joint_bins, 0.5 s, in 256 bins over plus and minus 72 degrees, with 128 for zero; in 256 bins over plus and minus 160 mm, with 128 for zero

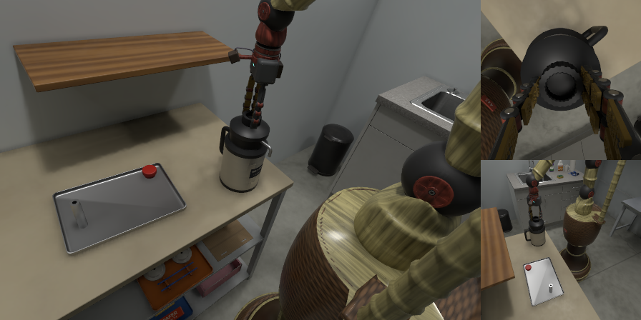R joints 0 0 26 110 0 43 122, 488 2 1044, 1 0 -100, 85 -53 1, 54. Torso joints 255. Base. Camera 37 513 1454, 51 -56 -65, -64 -76 16

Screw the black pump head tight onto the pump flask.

128 127 128 128 127 129 148 84 128 128 128 128
